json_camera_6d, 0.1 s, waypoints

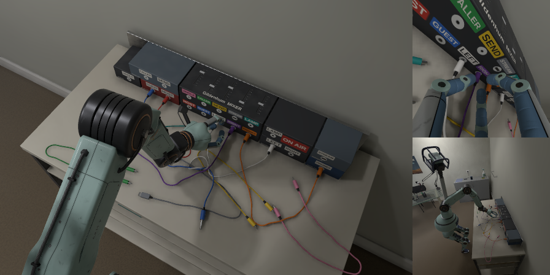R 38 -32 1152, 63 -26 73, 78 17 -60, 22, tips 0 -19 147, 16 10 146, -16 10 146. Base. Camera 1046, 2 -52 -86
{"arm": {"position": [0.038, -0.032, 1.152], "rotation": [-0.031, -0.949, -0.314, 0.777, 0.175, -0.605], "gripper": 0.022, "thumb": [0.000, -0.019, 0.147], "index": [0.016, 0.010, 0.146], "middle": [-0.016, 0.010, 0.146]}, "base": [0.000, 0.000, 0.000]}

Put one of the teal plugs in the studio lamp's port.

{"arm": {"position": [0.014, -0.033, 1.153], "rotation": [0.087, -0.949, -0.301, 0.696, 0.275, -0.663], "gripper": 0.021, "thumb": [0.000, -0.020, 0.147], "index": [0.016, 0.010, 0.147], "middle": [-0.016, 0.010, 0.146]}, "base": [0.000, 0.000, 0.000]}
